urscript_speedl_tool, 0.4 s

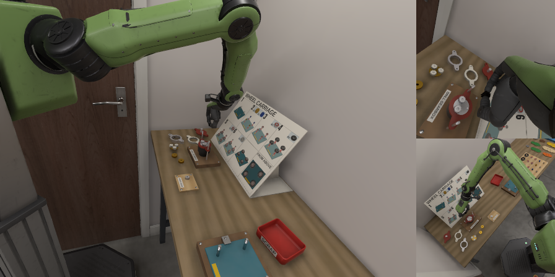R 58 379 811, -1 100 0, -29 -1 96, 3, tips 18 33 106, 19 59 108, 7 44 62, -10 43 56. Base. Camera 533, 6 47 88, 99 -12 0

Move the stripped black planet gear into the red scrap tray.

speedl(in_tool([0.000, 0.000, -0.027, 0.00, 0.00, 0.00]), a=5)
rq_move(255)
set_thumb([0.000, 0.000, 0.000])
set_index([0.000, 0.000, 0.000])
set_middle([0.000, 0.000, 0.000])
set_ring([0.000, 0.000, 0.000])
set_base([0.000, 0.000, 0.000])
